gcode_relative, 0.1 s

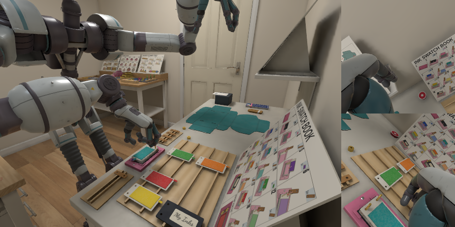R 505 -51 68, 0 -4 -100, 95 31 -1, 34, tips 24 21 138, 23 95 140, 9 54 93. L 660 240 495, 0 0 -100, -100 0 0, 119, tips 22 14 152, 30 -130 154, 6 -130 154. Base. Camera 906 -455 412, -51 78 -36, 84 54 -2

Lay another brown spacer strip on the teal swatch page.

T1 G91 G1 X0.1 Y-11.7 Z2.0 A0.2 B-0.1 C5.6 S34.0
